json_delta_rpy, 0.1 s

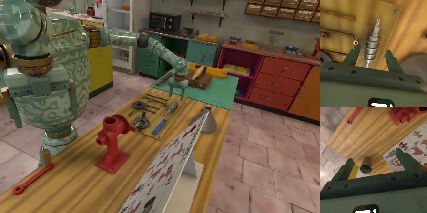R 410 -287 340, 0 0 -100, 50 87 0, 110. L 494 486 82, 0 0 -100, 100 0 0, 65. Base. Camera 799 -523 622, -32 80 -51, 90 43 10

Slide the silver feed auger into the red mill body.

{"left": {"position": {"x": -0.5, "y": 1.3, "z": -3.7}}}
